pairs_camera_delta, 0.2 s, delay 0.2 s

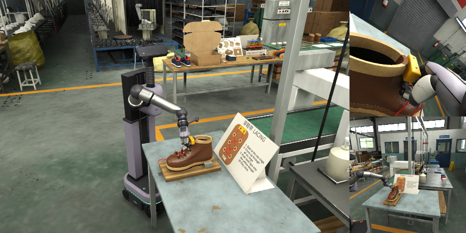R 78 170 1496, 21 95 25, -13 28 -95, 0, tips 14 33 90, 16 44 91, 5 37 58, -8 34 52. Base. Camera 968, -1 -90 -44

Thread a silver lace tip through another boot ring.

position x=+1 y=-2 z=-1 rotation rx=+2.1 ry=+3.1 rz=-7.5 thumb thumb_x=+1 thumb_y=+2 thumb_z=-1 index index_x=+0 index_y=-2 index_z=-1 middle middle_x=+0 middle_y=+0 middle_z=+1 ring ring_x=+0 ring_y=+1 ring_z=+0 | base forward=+0 left=+0 turn_left=+0.0
